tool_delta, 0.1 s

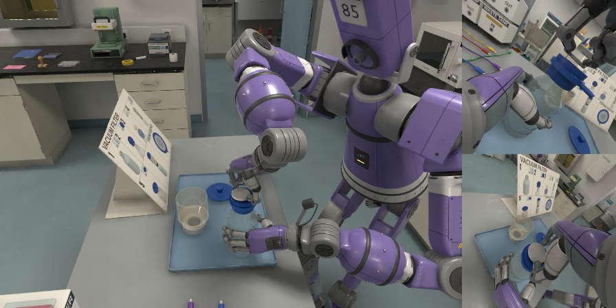R 29 510 581, 0 100 0, -56 0 83, 25, tips 16 20 107, 16 75 107, 6 45 64, -10 42 58. L 25 619 588, -54 34 77, 82 0 57, 77, tips 15 0 124, 21 -92 125, 4 -93 125, -12 -94 121. Base. Camera 712, 0 56 83, 100 0 0

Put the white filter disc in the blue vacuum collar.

R498499501500500500485t500502499i500498500m500500500r500499501 L500500500500500500485t502466498i499518500m500511500r500504500 B500500500
